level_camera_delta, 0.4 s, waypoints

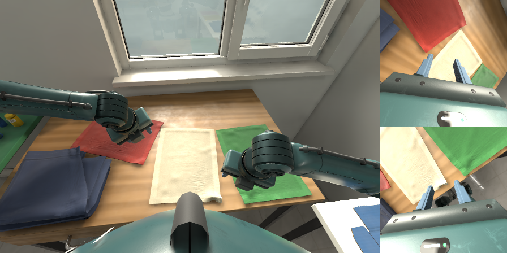R 129 436 223, -5 96 28, 93 15 -33, 50. L -164 412 362, 0 89 45, 83 -25 49, 50. Base. Head 0 46. Camera 1349, 0 72 70, 100 0 0

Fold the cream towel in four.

R475509505496551513500 L530509527496512505500 B500500500
